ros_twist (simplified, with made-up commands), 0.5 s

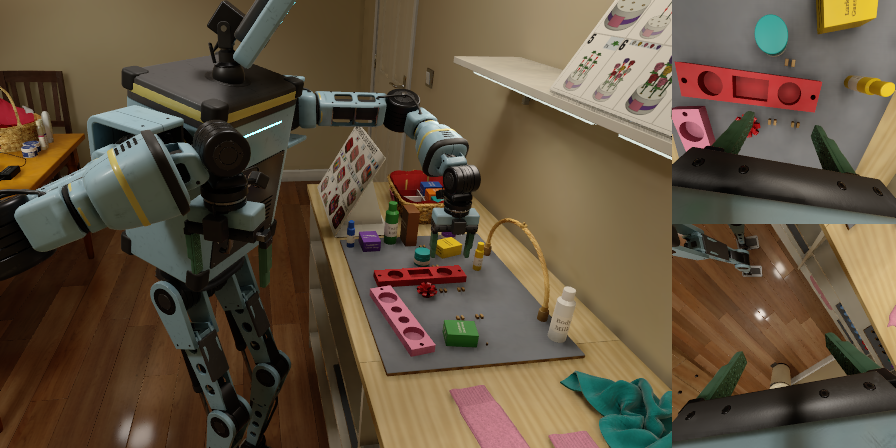R 298 -364 1140, 0 0 -100, 99 17 0, 110. L 525 265 928, -1 2 -100, 87 49 0, 80. Base. Camera 746 -923 1576, -38 81 -44, 90 44 3

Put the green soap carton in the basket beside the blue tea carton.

right_twist: {linear: {x: 0.000, y: 0.000, z: 0.000}, angular: {x: 0.00, y: 0.00, z: 0.00}}
right_gripper: {position: 0.110}
left_twist: {linear: {x: 0.058, y: -0.185, z: -0.019}, angular: {x: 0.20, y: 0.02, z: -1.39}}
left_gripper: {position: 0.080}
cmd_vel: {linear: {x: 0.000, y: 0.000}, angular: {z: 0.000}}
